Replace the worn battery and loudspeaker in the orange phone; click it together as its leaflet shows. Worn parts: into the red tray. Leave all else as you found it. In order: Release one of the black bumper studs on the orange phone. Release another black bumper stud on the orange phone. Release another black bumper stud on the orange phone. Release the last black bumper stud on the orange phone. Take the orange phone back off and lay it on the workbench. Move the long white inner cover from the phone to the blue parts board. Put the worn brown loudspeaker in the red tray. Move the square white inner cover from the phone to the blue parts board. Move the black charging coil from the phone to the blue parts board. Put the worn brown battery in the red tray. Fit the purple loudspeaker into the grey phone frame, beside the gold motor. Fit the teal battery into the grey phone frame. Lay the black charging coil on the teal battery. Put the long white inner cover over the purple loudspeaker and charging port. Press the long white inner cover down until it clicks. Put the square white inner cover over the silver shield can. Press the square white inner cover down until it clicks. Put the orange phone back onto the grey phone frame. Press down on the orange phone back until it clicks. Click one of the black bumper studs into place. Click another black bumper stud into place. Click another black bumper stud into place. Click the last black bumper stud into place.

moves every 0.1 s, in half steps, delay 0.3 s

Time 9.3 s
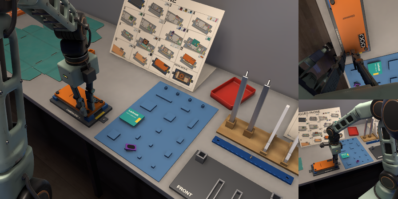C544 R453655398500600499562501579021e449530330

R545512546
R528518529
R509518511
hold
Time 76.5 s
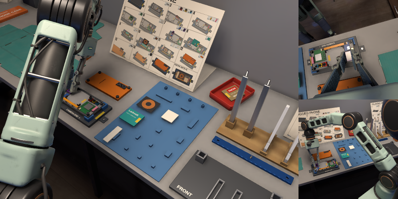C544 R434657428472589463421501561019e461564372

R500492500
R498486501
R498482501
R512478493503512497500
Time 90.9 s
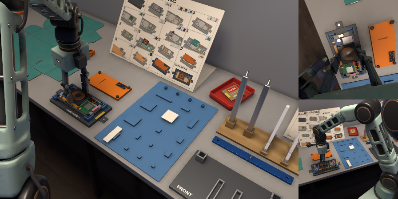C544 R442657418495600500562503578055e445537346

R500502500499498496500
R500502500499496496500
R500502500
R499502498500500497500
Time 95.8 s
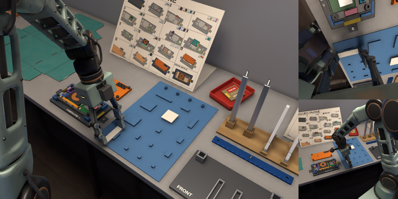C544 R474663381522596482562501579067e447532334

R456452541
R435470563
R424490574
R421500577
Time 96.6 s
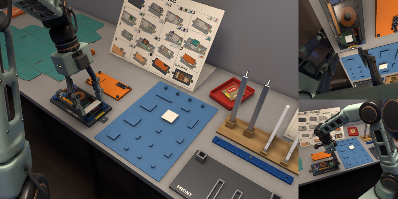C544 R454650401522596482562501579067e442534339

R428508571
R443516556
R463518537
R484508515
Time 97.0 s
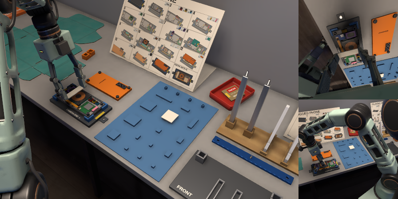C544 R437651418522596482562501579067e436542352

hold
R502498499501500502500
hold
R502506499
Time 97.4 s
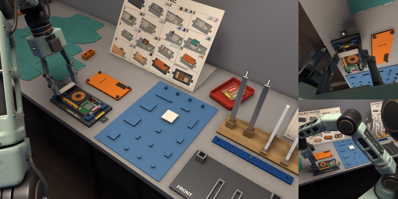C544 R431653425522596482562501579067e432549360

R502516499
R503520500
R503516500
R500510500501498502500
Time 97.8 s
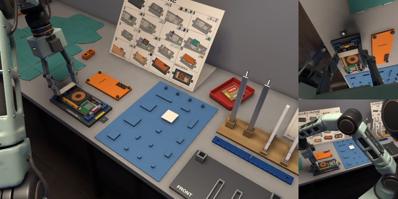C544 R431654425521596482562501579067e432549359

hold
R500500500
hold
hold
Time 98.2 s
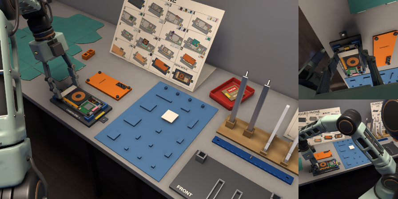C544 R431657425521596483561501579067e432550360

R500500500500500500510
R500500500500500500509
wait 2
R500496500
R500490500
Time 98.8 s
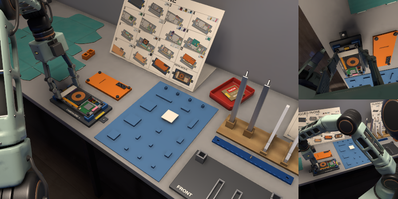C544 R431657425521596483561501579074e432549360

R500488500505500506500
R502490499514502517500
R505494496520502525500
R506494498521500529500
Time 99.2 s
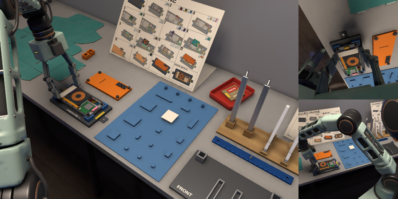C544 R431656425521596483561501579076e432549360

R503496500516500523500
R503498500509500511500
R499500498503500503500
hold
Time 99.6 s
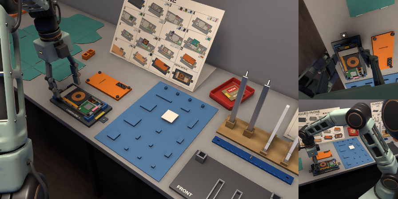C544 R432655424504600496561501579076e439542352

hold
R500500500500500500460
R500500500500500500460
R500500500500500500460
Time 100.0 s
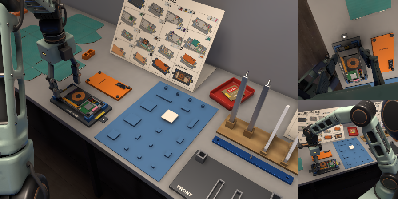C544 R432655424499600500561500579076e442540349

R500500500500500500460
R500500500500500500466
hold
hold
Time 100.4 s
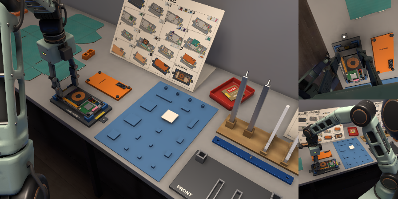C544 R432655424499600500561500579050e442540349

hold
R500504500
R500510500
R500518500
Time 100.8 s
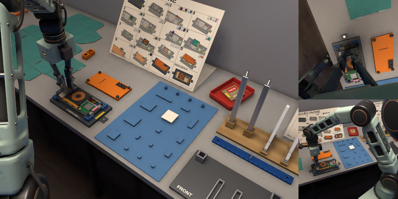C544 R432655424499600500561500579016e442540349

R500524500
R500522500
hold
hold
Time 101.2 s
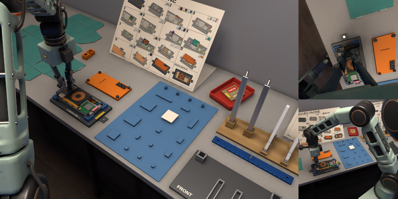C544 R432657424499600500561500579016e442540350

R500500500499500498540
R504478499499496498540
R525464493500482500540
R548462487500464500540
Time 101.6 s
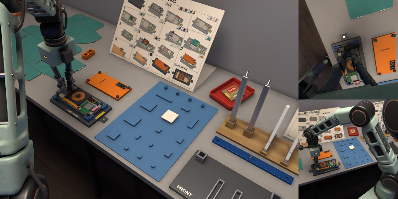C544 R432657424499600500562500579016e441541350

R570480482500448500534
R583494479500436500500e548488477
R592498474500430500500
R592498474500432500500
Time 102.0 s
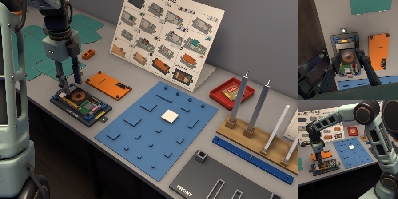C544 R439651422500600500545500589056e444538347

R588500475499432498500
R591502476500430497500
R590502474500430500500
R591500473500430500500
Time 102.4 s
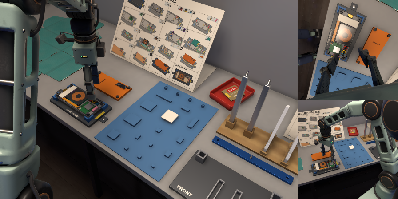C544 R459650416499600500495500600069e454536341

R592500474499430498500
R588500475499432498500
R591500476499432498500
R591500476502430499500
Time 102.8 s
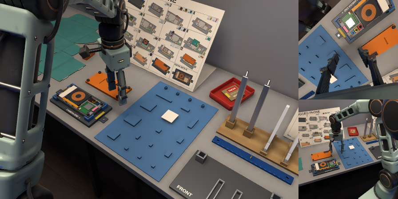C544 R479650410499600500445499584069e462535337

R590500474502430499500
R590502474499432498500
R588506475499432498500
R586512477499434498500e554518487
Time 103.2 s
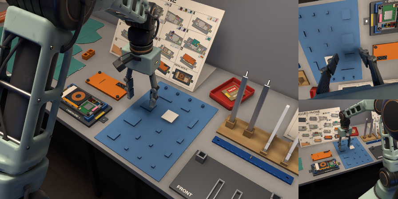C544 R498650404499600500410499544069e471536334

R565530481500450500500
R542546489502468499500
R519534495500484497500
hold
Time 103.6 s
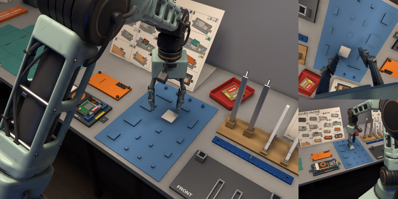C544 R517652399499600499400499496069e481539331

hold
hold
R495512507
R490522510
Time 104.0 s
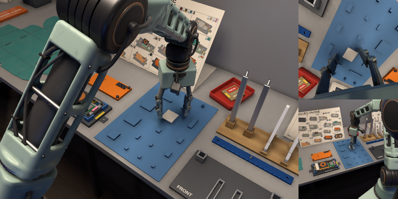C544 R521658398500600500401500485069e487542331

R493524508
R498518504
R500510500
hold
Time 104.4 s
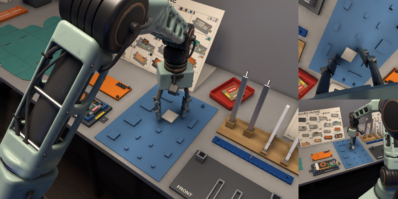C544 R519661399500600500401500485069e487543333

hold
hold
R498500501500498500483
hold
R500500500
